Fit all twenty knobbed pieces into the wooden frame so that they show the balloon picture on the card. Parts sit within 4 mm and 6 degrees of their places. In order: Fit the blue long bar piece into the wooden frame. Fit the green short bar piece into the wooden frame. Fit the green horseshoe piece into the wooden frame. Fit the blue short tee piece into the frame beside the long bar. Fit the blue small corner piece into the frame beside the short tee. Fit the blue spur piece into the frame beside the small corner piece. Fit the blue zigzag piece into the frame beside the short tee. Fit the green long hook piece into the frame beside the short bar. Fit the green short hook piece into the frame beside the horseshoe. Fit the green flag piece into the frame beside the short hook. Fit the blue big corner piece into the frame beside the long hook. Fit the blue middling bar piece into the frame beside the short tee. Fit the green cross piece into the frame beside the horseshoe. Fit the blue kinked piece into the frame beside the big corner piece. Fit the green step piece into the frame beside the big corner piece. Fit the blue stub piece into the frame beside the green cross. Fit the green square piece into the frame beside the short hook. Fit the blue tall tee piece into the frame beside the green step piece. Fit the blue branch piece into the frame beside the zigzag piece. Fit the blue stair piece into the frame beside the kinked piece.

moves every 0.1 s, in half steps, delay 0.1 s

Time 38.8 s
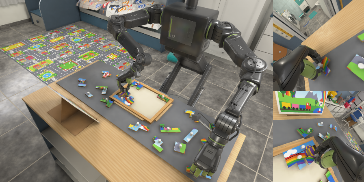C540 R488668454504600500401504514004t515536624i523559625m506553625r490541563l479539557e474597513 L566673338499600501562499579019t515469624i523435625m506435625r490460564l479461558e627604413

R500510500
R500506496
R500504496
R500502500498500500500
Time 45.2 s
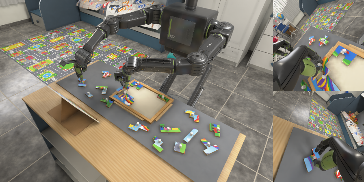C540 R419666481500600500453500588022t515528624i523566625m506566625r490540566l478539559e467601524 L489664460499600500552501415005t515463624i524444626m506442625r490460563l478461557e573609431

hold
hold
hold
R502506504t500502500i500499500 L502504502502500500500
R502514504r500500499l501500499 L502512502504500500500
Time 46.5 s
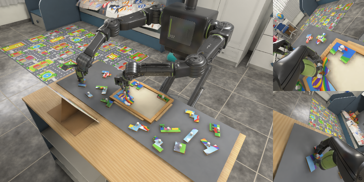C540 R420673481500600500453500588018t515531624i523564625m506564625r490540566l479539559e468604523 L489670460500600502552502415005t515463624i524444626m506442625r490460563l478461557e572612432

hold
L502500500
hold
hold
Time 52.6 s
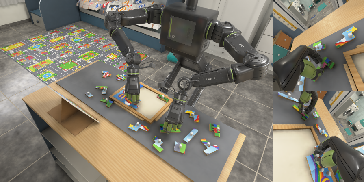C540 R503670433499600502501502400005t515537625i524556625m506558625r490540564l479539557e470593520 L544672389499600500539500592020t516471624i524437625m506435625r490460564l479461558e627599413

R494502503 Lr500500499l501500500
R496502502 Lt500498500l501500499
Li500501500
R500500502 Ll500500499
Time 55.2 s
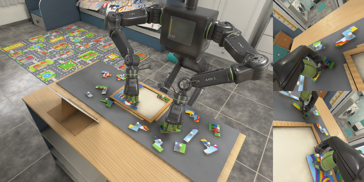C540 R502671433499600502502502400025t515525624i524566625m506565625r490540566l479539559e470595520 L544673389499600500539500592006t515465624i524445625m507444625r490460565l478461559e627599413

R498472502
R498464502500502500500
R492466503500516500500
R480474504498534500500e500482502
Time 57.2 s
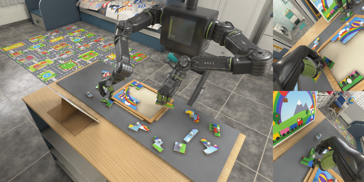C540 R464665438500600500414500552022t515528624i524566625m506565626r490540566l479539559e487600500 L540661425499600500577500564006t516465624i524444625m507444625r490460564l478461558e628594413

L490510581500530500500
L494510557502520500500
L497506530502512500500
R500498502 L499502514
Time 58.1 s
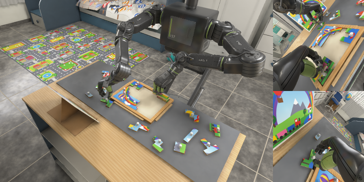C540 R463666438500600500416500555022t515528624i524566625m506565626r490540566l479539559e488601499 L538663444500600501590500543006t516465624i524444625m507444625r490460564l478461558e622596412

R500518504498500502500t500502500m500498499r500500499l500500499 L488502499498506498500
R500524502i500498500m500498500r499500500l500500501 L492508499498504498500
R500524502i500499500m500499500l500500499 L496512500
R502518502i500498500r500500501l500500501 L500516502
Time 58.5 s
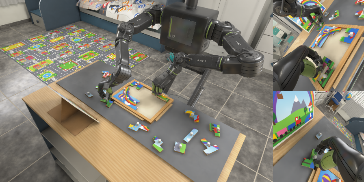C540 R463670439499600499416500555020t515530624i524565625m506564625r490540565l479539559e488603499 L536664443500600500591500541006t516465624i524444625m507444625r490460564l478461558e620596412

R500510502500500500500t500502500i500501500m500499500r500500499l500500499 L500518504
R500504504t499500500i500499500m501500500r500500501l500500501 L500518504
Rt500499500m501500500 L500514502e496506500
Rt500499500m500501500r500500501 L502510502
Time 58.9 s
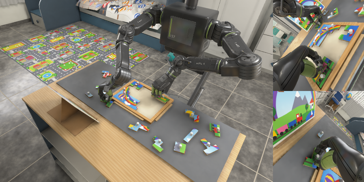C540 R463673439499600499416500555018t515531624i524565625m506563625r490540565l478539559e489605499 L536669443500600500591500540006t516465624i524444625m507444625r490460564l478461558e620599413

R500498502 L504506502
Rm499500500 L504504502
hold
L500500502
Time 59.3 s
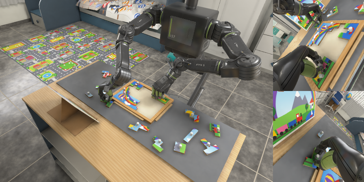C540 R463673439499600499416500555019t515530624i524564625m506564625r490540566l478539560e489605499 L536671443500600500591500541006t516465624i524444625m507444625r490460564l478461558e620600413

L500500502
hold
hold
Rt500505500i500496500m500495500 Lr500500499
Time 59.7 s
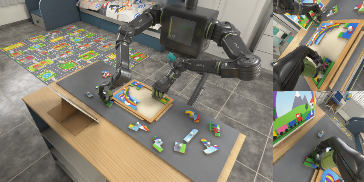C540 R463673439499600499416500555018t515530624i524564625m506564625r490540566l478539560e489605499 L537671443500600500591500541006t516465624i524444625m507444625r490460564l478461558e620600413

Lt500499500r500500499
Ri500496500m500495500 Lt500501500i500499500m500499500r500500501
Rt500504500i500496500m500495500 Lt500503500i500496500m500496500r500500501
Rt500504500i500496500m500495500 Lt500506500i500494500m500494500
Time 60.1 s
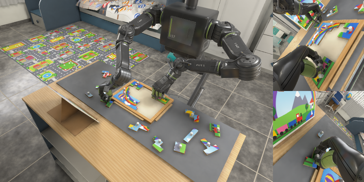C540 R463673439499600499416500555009t515535624i524560625m506559625r490540566l478539560e489605499 L537671443500600500591500541007t515466624i524444625m507444625r490460564l478461558e620600413

Rt500504500i500496500m500495500 Lt500507500i500492500m500491500r500500501l500500501
Rt500499500i500495500m500500499 Lt500504500
Rt500502499i500499500m500499499r500500499l501500499 Lm500496500r500500501l500500501
Rt500503499r500501498l501500498 Lr500500501l501500501
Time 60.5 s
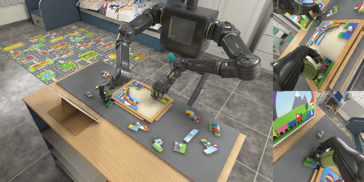C540 R463673439499600499416500555005t515535625i524556626m506556626r490540566l478539560e489605499 L537671443500600500591500541022t515472624i524436625m507435625r490460565l478461559e620600413

Ri499501500
Ri499501499r500501498l500500498
Ri500500499 L500490502
Ri500499499r500500499 L500480502
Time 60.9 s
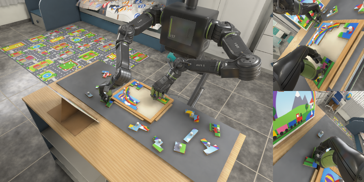C540 R463673439499600499416500555005t515536624i523558625m506556626r490541564l479539558e489605499 L537671443500600500591500541022t515472624i524435625m507434625r490460566l479461559e620600413

L502470500
R500496502 L508466497500496500500
R500484502 L526470481500486500500e530480499
R500470502 L547480465500474500500e550488501
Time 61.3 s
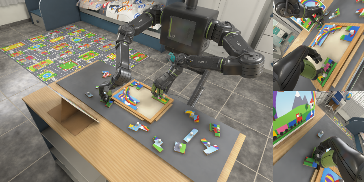C540 R463673439499600500416500555005t515536624i524558625m506556626r490541563l479539557e489605499 L538665442500600500590500543022t515472624i524435625m507434625r490460566l479461559e622597412

R502454504 L567490449500462500500e569498505
R509448507500494500500 L582496437500454500500e585502509
R526456515500480500500 L587498431500452500500e586502517
R547472527500466500500 L585498431500452500500e585504521
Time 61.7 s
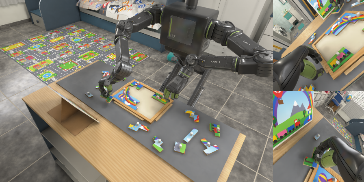C540 R465663439499600499414499552005t515536624i524558625m506556626r490541563l479539557e487599500 L554663429500600500573500568022t515472624i524435625m507434625r490460566l479461559e637596414

R564486538500452500500 L582498435500454500500e575504525
R577496544500442498500 L580498438500454498500e567502525
R585498548502436498500 L582498435500454498500e565500528
R589498549502432500500 L584498433498452500500e562500532
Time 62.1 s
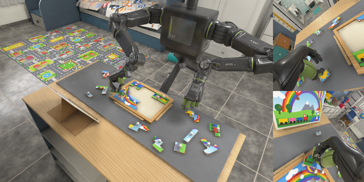C540 R480661447499600499401499515005t515536624i524557625m506556626r490541563l479539557e477593510 L572663414500600501544500590022t515472624i524435625m507434625r490460566l479461559e655596419

R591500549500432500500 L585498431498450500500
R591502549500432498500 L587500429500450498500
R589506549502434498500 L584504433500452498500
R583510546502436500500 L580508438500456500500
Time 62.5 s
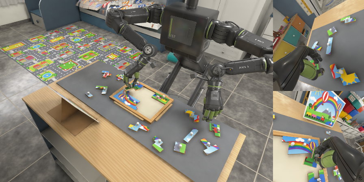C540 R500661457499600499407499464005t515536624i524557625m506556626r490541563l479539557e472589517 L592664399500600500508500600022t515472624i524435625m507434625r490460566l479461559e667597427

R564510536500450500500 L561508451500466500500
R543508524500468498500 L539508468500476498500
R520506514502484498500 L519504486498488498500
R505502506
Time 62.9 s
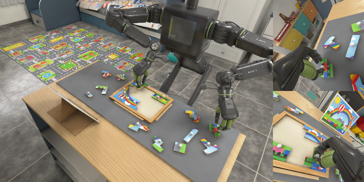C540 R513663464500600499424499436005t515536624i524557625m506556626r490541563l479539557e471589518 L604666389500600501485499599022t515472624i524435625m507434625r490460566l479461559e672597430

R500498502
L500498502
Lt500498500i500501500m500502500
R502498498500502500500 L502504504i499500500m500501500
R502500496500506500500 L505514508i500501500m500502500
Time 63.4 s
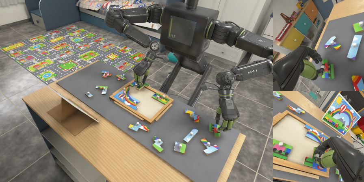C540 R513664464500600500424500435005t515536624i524557625m506556626r490541563l479539557e471589519 L604666389500600500484500599021t515471624i524436625m507435625r490460566l479461559e672598431

R502506496 L503520506502500500500
R500512500 L500522504
R500516502 L498518504t500499500m500501500
R500518502 L498512502r500500499l500500499
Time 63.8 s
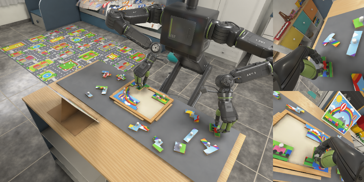C540 R513666463500600500422500437005t515536624i524557625m506556626r490541563l479539557e472590517 L605671390500600501484499599019t516470624i524436625m507436625r490460566l479461559e672598430

R500518502 L500506502t499500500m499500500r500500501l500500501
R500516502 Lm500499500
R498510504 Lr500500501l500500501
R499506506
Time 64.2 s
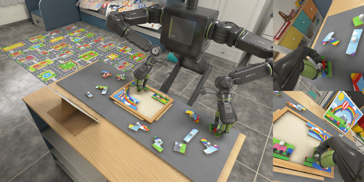C540 R513670463500600500422500437005t515536624i524557625m506556626r490541563l479539557e472593516 L605673390500600501484499599018t515470624i524436625m506436625r490460566l479461560e671599430

R499504506
R500502504
R500502504
hold
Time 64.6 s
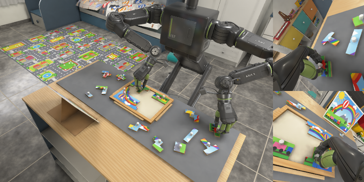C540 R513671463500600500422500437005t515536624i524557625m506556626r490541563l479539557e472594516 L605673390500600501484499599019t515470624i524436625m506436625r490460567l479461560e671599430

hold
Lt500498500i500502500m500504500
Rt500501500i500499500m500499500 Lt500496500i500504500m500505500
Rt500499500i500501500m500501500 Lm500505500
Rt500497500i500503500m500503500 Lt500496500i500504500m500505500
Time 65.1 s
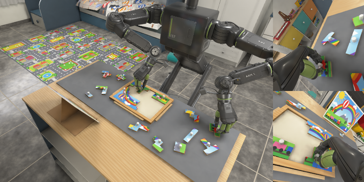C540 R513671463500600500422500437005t515537624i524558625m506556626r490541563l479539557e472594516 L605673390500600501484499599015t515468624i524438625m507439625r490460567l479461560e671599430

Rt500495500i500505500m500505500 Lt500497500i500504500m500505500
R500498502500498500500t500493500i500508500m500509500r500500501l500500501 Lt500497500i500504500m500505500
Rt500494500i500505500r500500502 Lt500496500i500504500m500506499
Rm500504500l500500502 Lt500501500m500500499
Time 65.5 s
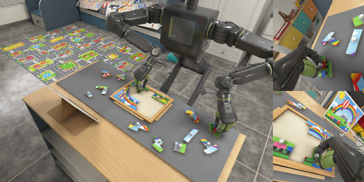C540 R513671463500600500423500437015t515532625i524563625m506561626r490541564l479539557e472594516 L605673390500600501484499599006t515465624i524443625m507444626r490460567l479461560e671599430

Lt500498499i499500500m500501499r500500499l500500499
Lr500500498l500500498
Lr500500497
Rr500500501
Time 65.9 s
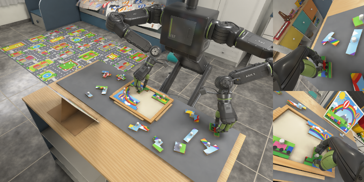C540 R513671463500600500423500436022t515528624i524565625m506565626r490541565l478539559e472594516 L605673390500600501484499599006t515465624i524443626m507445625r490460566l478461559e671599430

Ll501499499
R498492502
R498482502
R498472502
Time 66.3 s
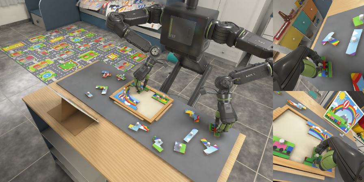C540 R513671463500600500423500436022t515528624i524565625m506565626r490541566l478539559e472594516 L605673390500600501484499599006t515465624i524442626m507445625r490460564l479460558e671599430

R496466502
R476470500500492500500 L500486502
R450480501500484500500 L498472502
R424488502500476500500 L496456502498502500500
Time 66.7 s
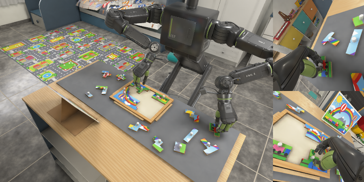C540 R511665463500600500424500434022t515528624i524565625m506565626r490541566l478539559e470589520 L605672390500600501484499599006t515465624i524442626m507445625r490460564l479460557e672599430

R408494501500470500500 L495446507498504500500
R400496500500466500500 L482452518500514500500
R398498500500466500500 L461468534500526500500
R397500498498468500500 L441484548500540500500
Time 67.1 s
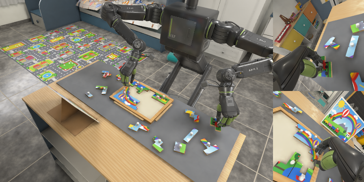C540 R492663463500600501440500420022t515528624i524565625m506565626r490541566l478539559e462586539 L603662391500600501490499599006t515465624i524442626m507445625r490460564l479460557e674597432

R400500500498466500500 L426494562500552500500
R401504500500466500500e497498534 L421498568500556500500e471492477
R405508500500468500500e497502528 L419496569500558500500
R426508500498476500500e496514521 L418496567500558500500
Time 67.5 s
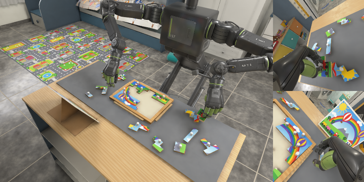C540 R469664463500600501462501407022t515528624i524565625m506565626r490541566l478539559e459585553 L588661404500600500526500597006t515465624i524442626m507445625r490460564l479460557e669597428

R452508501498484500500e497510512 L419498569500558500500
R478504500498492502500 L421498568500556500500
L421498570500556502500
L421498568500558502500
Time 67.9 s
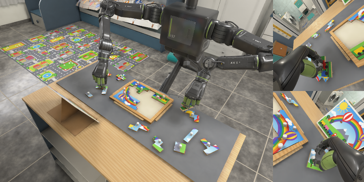C540 R457666462500600500475500403022t515528624i524565625m506565626r490541566l478539559e459587556 L569660418501600500565499576006t515465624i524442626m507445625r490460564l479460557e658595421

L420498566500558500500
R500498502 L420498566500556500500e423488474
L420498566500556500500e415486479
L421500568500558500500e412486483
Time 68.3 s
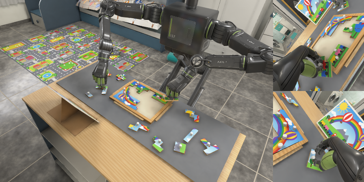C540 R457666463499600500475500403022t515528624i524565625m506565626r490541566l478539559e459586556 L551660433501600499591499541006t515465624i524442626m507445625r490460564l479460557e642594415

L421500568502558500500e406488489
L422502564500554502500e407490495
L426508560500552502500e408492501
L445510548500542500500e424494506
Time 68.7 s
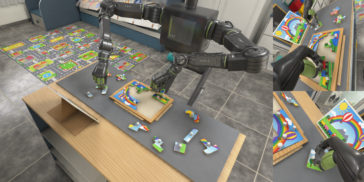C540 R457666463499600500475500403022t515528624i524565625m506565626r490541566l478539559e459587556 L533661448501600499600499498006t515465624i524442626m507445625r490460564l479460557e621591413

L465508530500526500500e452498505
L486506516500512502500e478498502
L496500504500504502500e494500501
L502498500
